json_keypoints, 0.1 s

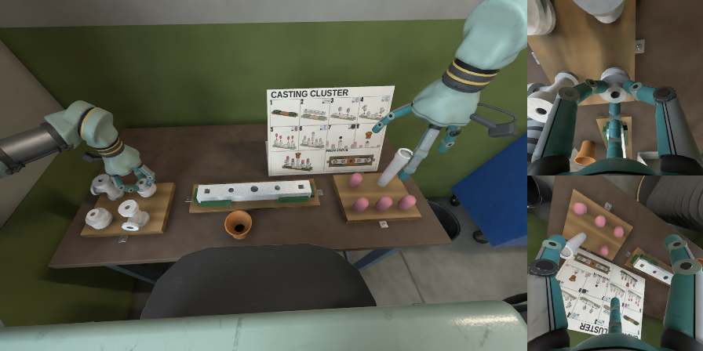R 400 -338 293, 0 0 -100, 0 100 0, 142, tips 0 -82 147, 71 41 147, -71 41 147. L 485 372 86, 0 0 -100, 91 41 0, 27, tips 0 22 146, 18 -10 146, -19 -11 146. Base. Head -3 53. Camera 100 -3 612, 60 -3 -80, -5 -100 0
{"right": {"points": [400.4, -338.5, 412.7, 400.2, -419.3, 292.5, 400.2, -257.2, 292.9], "thumb": [0.0, -81.8, 146.7], "index": [70.7, 40.8, 146.7], "middle": [-70.7, 40.8, 146.7]}, "left": {"points": [484.5, 372.1, 205.7, 506.2, 381.4, 85.7, 463.5, 362.0, 85.7], "thumb": [0.0, 21.8, 146.2], "index": [18.3, -10.3, 146.1], "middle": [-18.6, -11.0, 146.1]}, "base": [0.0, 0.0, 0.000], "head": [-0.046, 0.922]}

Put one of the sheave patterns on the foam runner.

{"right": {"points": [400.0, -338.7, 412.8, 400.0, -419.4, 292.6, 400.0, -257.3, 293.0]}, "left": {"points": [483.6, 349.3, 242.8, 498.4, 355.6, 122.8, 469.2, 342.3, 122.8], "thumb": [0.0, 18.6, 145.2], "index": [14.2, -8.0, 144.9], "middle": [-14.4, -8.4, 144.9]}, "head": [-0.045, 0.923]}
